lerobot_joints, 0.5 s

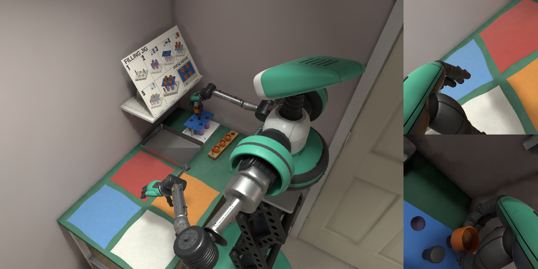R joints 29 23 -11 67 9 -58 7, 594 -380 138, -3 -21 -98, 99 -11 0, 33, tips 15 21 124, 24 69 125, 6 69 125, -10 43 56, -22 42 51. L joints 29 82 -61 129 29 -51 67, 378 277 204, 0 0 -100, -100 0 0, 96, tips 15 12 123, 21 -106 124, 4 -106 125, -13 -107 122, -28 -104 102. Torso joints 441. Base. Camera -124 797 1273, 36 -62 -70, -86 -51 1
{"right_j1.pos": 28.6, "right_j2.pos": 23.1, "right_j3.pos": -10.9, "right_j4.pos": 66.7, "right_j5.pos": 8.9, "right_j6.pos": -57.7, "right_j7.pos": 7.2, "right_grip.pos": 35, "right_thumb_x.pos": 15.0, "right_thumb_y.pos": 21.0, "right_thumb_z.pos": 124.1, "right_index_x.pos": 23.7, "right_index_y.pos": 69.4, "right_index_z.pos": 125.2, "right_middle_x.pos": 6.1, "right_middle_y.pos": 68.9, "right_middle_z.pos": 125.0, "right_ring_x.pos": -10.1, "right_ring_y.pos": 43.2, "right_ring_z.pos": 55.7, "right_little_x.pos": -21.8, "right_little_y.pos": 41.5, "right_little_z.pos": 51.2, "left_j1.pos": 29.3, "left_j2.pos": 82.5, "left_j3.pos": -60.5, "left_j4.pos": 129.3, "left_j5.pos": 28.5, "left_j6.pos": -50.7, "left_j7.pos": 67.3, "left_grip.pos": 100, "left_thumb_x.pos": 15.0, "left_thumb_y.pos": 12.0, "left_thumb_z.pos": 123.1, "left_index_x.pos": 21.1, "left_index_y.pos": -105.6, "left_index_z.pos": 124.2, "left_middle_x.pos": 4.0, "left_middle_y.pos": -106.2, "left_middle_z.pos": 125.3, "left_ring_x.pos": -12.6, "left_ring_y.pos": -106.9, "left_ring_z.pos": 121.5, "left_little_x.pos": -28.1, "left_little_y.pos": -104.4, "left_little_z.pos": 102.2, "t1.pos": 440.8, "forward.pos": 0.0, "left.pos": 0.0, "turn_left.pos": 0.0}

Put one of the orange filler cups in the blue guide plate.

{"right_j1.pos": 28.5, "right_j2.pos": 22.7, "right_j3.pos": -11.1, "right_j4.pos": 65.0, "right_j5.pos": 8.5, "right_j6.pos": -55.9, "right_j7.pos": 7.3, "right_grip.pos": 19, "right_thumb_x.pos": 15.9, "right_thumb_y.pos": 34.0, "right_thumb_z.pos": 121.5, "right_index_x.pos": 22.7, "right_index_y.pos": 61.5, "right_index_z.pos": 123.3, "right_middle_x.pos": 6.1, "right_middle_y.pos": 63.1, "right_middle_z.pos": 123.2, "right_ring_x.pos": -10.2, "right_ring_y.pos": 43.5, "right_ring_z.pos": 55.5, "right_little_x.pos": -21.1, "right_little_y.pos": 40.6, "right_little_z.pos": 52.0, "left_j1.pos": 29.3, "left_j2.pos": 82.5, "left_j3.pos": -60.5, "left_j4.pos": 129.3, "left_j5.pos": 28.5, "left_j6.pos": -50.7, "left_j7.pos": 67.3, "left_grip.pos": 100, "left_thumb_x.pos": 15.0, "left_thumb_y.pos": 12.0, "left_thumb_z.pos": 123.1, "left_index_x.pos": 21.1, "left_index_y.pos": -105.6, "left_index_z.pos": 124.2, "left_middle_x.pos": 4.0, "left_middle_y.pos": -106.2, "left_middle_z.pos": 125.3, "left_ring_x.pos": -12.6, "left_ring_y.pos": -106.9, "left_ring_z.pos": 121.5, "left_little_x.pos": -28.1, "left_little_y.pos": -104.4, "left_little_z.pos": 102.2, "t1.pos": 440.8, "forward.pos": 0.1, "left.pos": -0.2, "turn_left.pos": 0.0}
